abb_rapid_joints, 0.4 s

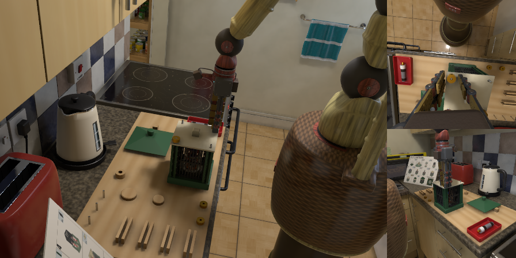R joints -11 -2 40 114 0 28 168, 420 79 1108, 0 0 -100, -40 92 0, 36. Torso joints 423. Camera 115 1074 1738, 30 -79 -54, -90 -42 11
MoveAbsJ [-11.2,-2.4,39.6,114.4,0.3,28.0,167.5], vmax, fine, tool0;
g_MoveTo 36.0;
Set_torso [423.2];

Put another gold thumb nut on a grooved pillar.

MoveAbsJ [-15.9,-6.1,36.8,115.8,0.2,32.7,141.2], vmax, fine, tool0;
g_MoveTo 40.0;
